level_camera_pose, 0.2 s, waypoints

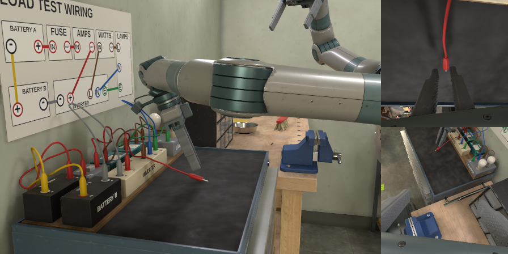R 348 -83 1369, -46 76 -45, -69 0 72, 128. L 8 293 954, 37 93 -1, 3 0 100, 21. Base. Camera 344, 0 20 98, 100 1 0
R587479592454576455431500572128 L502573488537593499503500600021 B500500500

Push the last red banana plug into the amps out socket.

R587479592453576455431500572128 L503580489531595495513501599021
